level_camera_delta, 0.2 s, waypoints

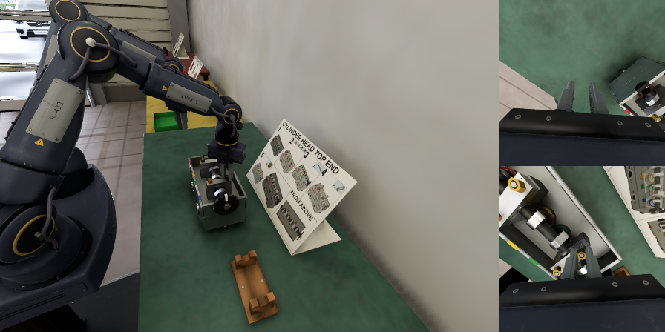R -49 461 591, 0 100 0, 97 0 -26, 12. L -260 422 870, 0 100 0, 84 0 -54, 23. Base. Camera 629, 3 58 82, 100 -5 0

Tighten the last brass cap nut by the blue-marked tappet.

R500499501500503500488 L500500500 B500500500
